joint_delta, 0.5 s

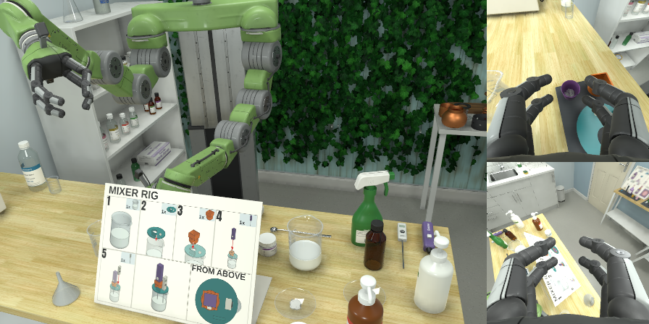R joints 10 74 44 15 80 -113 90, 764 -150 517, 57 58 -57, 71 -70 0, 35, tips 18 -26 147, 18 25 147, -18 25 147, -18 -25 147. L joints -23 29 31 36 98 -123 44, 493 -198 78, -40 -71 -57, -87 49 0, 50, tips 18 33 146, 18 -33 147, -18 -33 147, -18 33 147. Torso joints 738. Base. Camera 1507 266 769, -88 -10 -47, -8 99 -7

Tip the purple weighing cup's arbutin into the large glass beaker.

R500500499500500500500499t500500500i500500500m500500500r500500500 L471485475514463559461501t500500500i500500500m500500500r500500500 B500500500
